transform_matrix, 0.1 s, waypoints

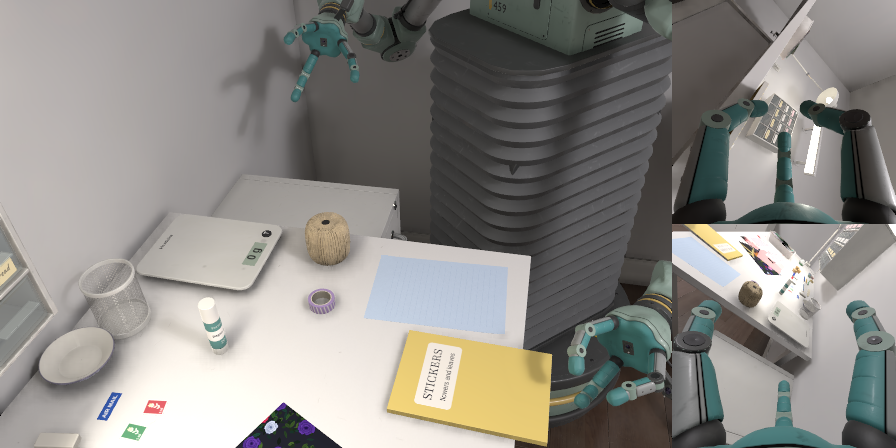R 431 -187 326, 65 71 -27, 76 -64 13, 142, tips 0 -82 147, 71 41 147, -71 41 147. L 419 540 157, 97 26 2, -25 92 30, 43, tips 0 29 147, 25 -15 146, -26 -14 147. Camera 872 837 811, -32 -72 -61, -88 47 -9
right matrix: 0.084 0.757 0.648 0.431 0.287 -0.641 0.712 -0.187 0.954 0.126 -0.271 0.326; gripper: 0.142; thumb: 0.000 -0.082 0.147; index: 0.071 0.041 0.147; middle: -0.071 0.041 0.147
left matrix: -0.057 -0.253 0.966 0.419 0.300 0.918 0.258 0.540 -0.952 0.304 0.023 0.157; gripper: 0.043; thumb: 0.000 0.029 0.147; index: 0.025 -0.015 0.146; middle: -0.026 -0.014 0.147

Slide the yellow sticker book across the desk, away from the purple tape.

right matrix: 0.083 0.757 0.648 0.431 0.286 -0.641 0.712 -0.188 0.955 0.126 -0.270 0.325
left matrix: -0.072 -0.202 0.977 0.420 0.400 0.891 0.214 0.540 -0.914 0.406 0.017 0.144; index: 0.026 -0.015 0.146; middle: -0.026 -0.014 0.146
